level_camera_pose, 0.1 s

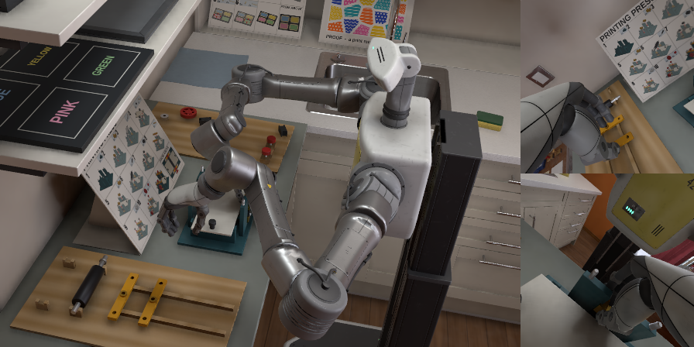R 35 1150 1414, 2 100 2, 100 -2 -6, 16, tips 16 33 134, 25 66 136, 7 64 135, -11 62 131. L -114 1022 1143, 0 100 0, 98 0 -19, 34, tips 14 -25 134, 25 -76 136, 7 -75 135, -11 -76 132. Base. Camera 1235, 4 60 80, 100 -6 0
R509787604502600502600498494016t500500500i500500500m500500500r500500500 L471756536500600500598500481034t500500500i500500500m500500500r500500500 B500500500

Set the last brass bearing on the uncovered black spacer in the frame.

R509788604502600502600498494002t499507498i499496499m500498499r500499499
